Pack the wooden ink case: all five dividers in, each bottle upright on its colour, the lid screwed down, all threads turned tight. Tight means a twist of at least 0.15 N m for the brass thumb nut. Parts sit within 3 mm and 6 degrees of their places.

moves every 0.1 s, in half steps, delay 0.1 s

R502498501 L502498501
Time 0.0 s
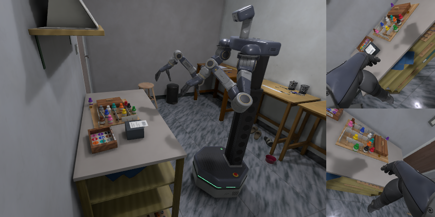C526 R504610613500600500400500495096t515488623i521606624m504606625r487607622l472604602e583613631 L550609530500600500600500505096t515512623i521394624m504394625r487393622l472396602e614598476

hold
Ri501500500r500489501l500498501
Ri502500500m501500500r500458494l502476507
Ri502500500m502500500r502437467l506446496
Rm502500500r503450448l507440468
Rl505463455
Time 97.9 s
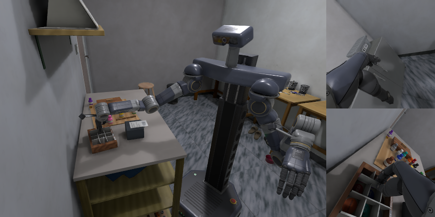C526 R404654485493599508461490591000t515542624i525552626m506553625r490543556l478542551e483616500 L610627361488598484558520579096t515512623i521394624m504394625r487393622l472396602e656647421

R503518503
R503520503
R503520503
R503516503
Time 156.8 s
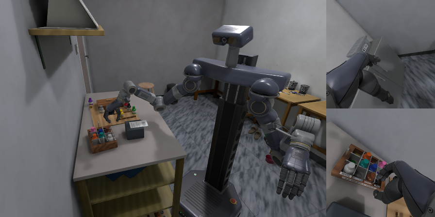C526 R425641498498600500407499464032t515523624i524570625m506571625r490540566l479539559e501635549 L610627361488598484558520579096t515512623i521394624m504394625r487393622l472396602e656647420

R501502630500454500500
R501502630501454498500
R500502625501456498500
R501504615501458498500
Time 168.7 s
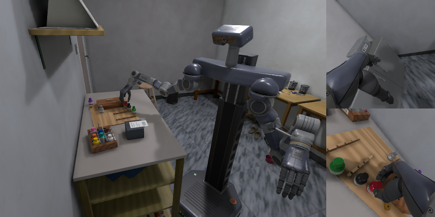C526 R426653593500600500421500438022t515528624i524564626m507566625r490540566l479539559e509617575 L609627361488598484559520579096t515512623i521394624m504394625r487393622l472396602e656647421

Rt500503500i500494500m500495500
Rt500504500i500494500m500495500
R500498500i500494500m500495500
Rt500503499i499497499m500499499
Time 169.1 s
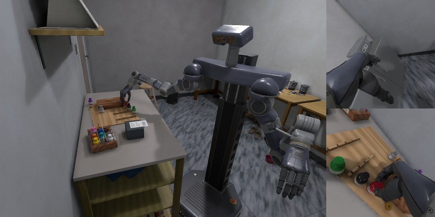C526 R426653593500600500421500438015t515529625i524558626m507561626r490540566l479539559e509617575 L609627361488598484558520579096t515512623i521394624m504394625r487393622l472396602e656647421

Rt501511497i498495498m499496498r500500498l500500498
Rt501519494i498493497m499493497r500500497
Rt502520493i498491496m499492496l501500497
R503494500t502520494i498489496m500490496r500500497
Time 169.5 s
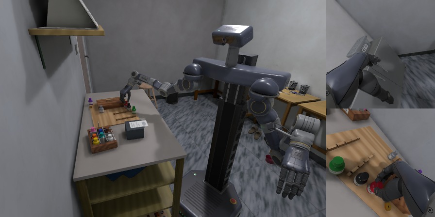C526 R426654593500600500421500438012t515532624i524557626m506561625r490540563l479539557e509617575 L609627361488598484558520579096t515512623i521394624m504394625r487393622l472396602e656647421

R503480500r500500497l501501498
R503462500t501519494l500500498
R503444500r500500497l500500498e499476513
R502432494
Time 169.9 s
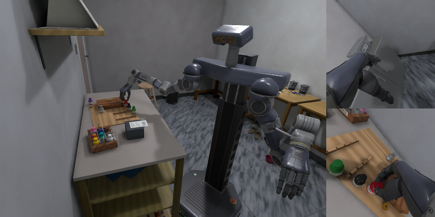C526 R426647593500600500421500438012t515531624i524557626m507561625r491540560l479540555e509614576 L609627361488598484558520579096t515512623i521394624m504394625r487393622l472396602e656647421

R497428473500504500500i498490496r499501497l500501498
R488432444499510502500
R479456411500518500500
R475478388500524500500r500501499l500501498
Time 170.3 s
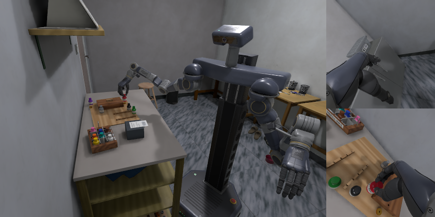C526 R423633581500600500417500444012t515531624i524557625m507561625r490541557l478541553e508615575 L609627361488598483558520579096t515512623i521394624m504394625r487393622l472396602e656647421

R473488379500526500500e492538472
R471490377498526499500e485526471
R471490377497526500500r500501499e475518468
R470490379499528502500e470512464
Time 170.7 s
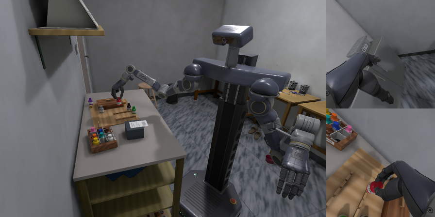C526 R417631554500600500408500461012t515531624i524557625m507561625r490542556l478542551e504621568 L609627361488598484558520579096t515512623i521394624m504394625r487393622l472396602e656647420

R471490377499528502500
R471488377500526500500
R473490379500526500500
R473488379499526502500
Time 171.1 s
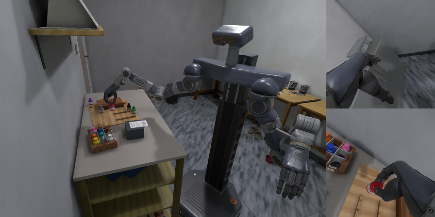C526 R410630527500600500402500481012t515531624i524557625m507561625r490542556l478542551e495621558 L609627361488598484558520579096t515512623i521394624m504394625r487393622l472396602e656647421

R471488377499526502500e446474440
R470490379500528500500
R472492380500528500500
R473496381499526502500
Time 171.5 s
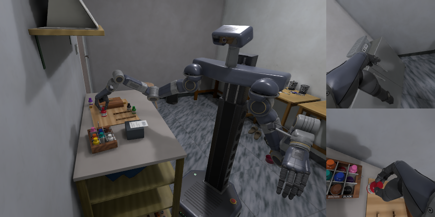C526 R404628500500600501400500501012t515531624i524557625m507561625r490542556l478542551e484615543 L609627361488598484558520579096t515512623i521394624m504394625r487393622l472396602e656647420

R475506391499524502500
R478518404499520502500
R482530423499516502500e484482436
R488540444500512500500
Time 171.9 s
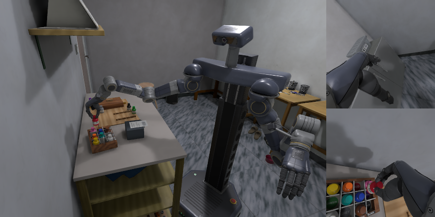C526 R399632479500600500401500516012t515531624i524557625m507560625r490542556l478542551e478610525 L609627361488598484558520579096t515512623i521394624m504394625r487393622l472396602e656647421

R495542472500508500500
R499538492
R502522501
hold
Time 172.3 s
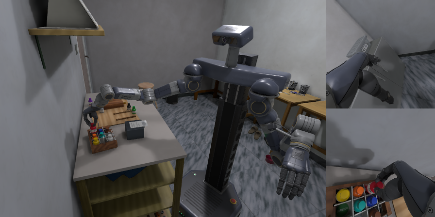C526 R398640475500600500402500520012t515531624i524557625m507560625r490542556l478542551e479612522 L609627361488598484558520579096t515512623i521394624m504394625r487393622l472396602e656647421

hold
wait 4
R500498503
hold
hold
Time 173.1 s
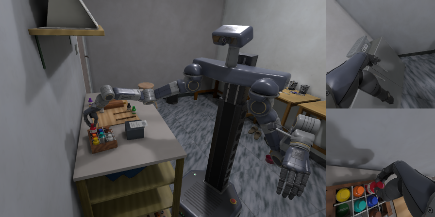C526 R398640475500600500402500520012t515531624i524557625m507560625r490542556l478542551e479612522 L609627361488598484558520579096t515512623i521394624m504394625r487393622l472396602e656647421

hold
R503504500502500501500
R501510498
R500516500502500501500
R502518501
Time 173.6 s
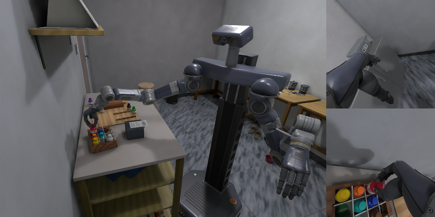C526 R397641475499600501402499520012t515531624i524557625m507560625r490542556l478542551e479613522 L610627361488598484558520579096t515512623i521394624m504394625r487393622l472396602e656647421

R502524501
R502530501
R502534501
R503530500
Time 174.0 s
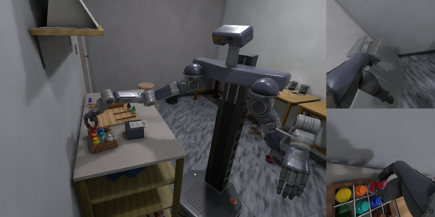C526 R397649475499600501402499520012t515531624i524557625m507560625r490542556l478542551e480616522 L609627361488598484558520579096t515512623i521394624m504394625r487393622l472396602e656647421

R503522500
R502514501
hold
hold
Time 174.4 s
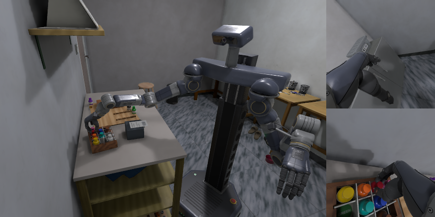C526 R397652475499600501402499520012t515531624i524557625m507560625r490542556l478542551e481618522 L609627361488598484558520579096t515512623i521394624m504394625r487393622l472396602e656647421

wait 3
Rt501510498i499495499m499495498
R502498501t500499500i500499500m500499500
Rt500499500i500501500m500501500
R502498501t500498500i500503500m501503500
Rt500497500i500504500m500504500
Ri500504500m500504500
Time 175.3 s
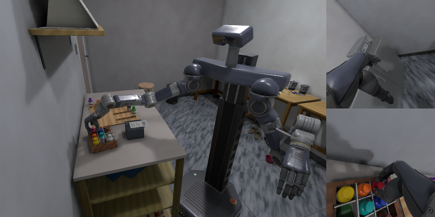C526 R397652475499600501402499520018t515528625i524560626m507564625r490542556l478542551e481618522 L609627361488598484558520579096t515512623i521394624m504394625r487393622l472396602e656647421

Ri500505500r500499502l500499501
R502484501t500501500i500505500r500497503
R503464503r500499506l501498505
R510450519499496502500t500501500r500499504l501499504
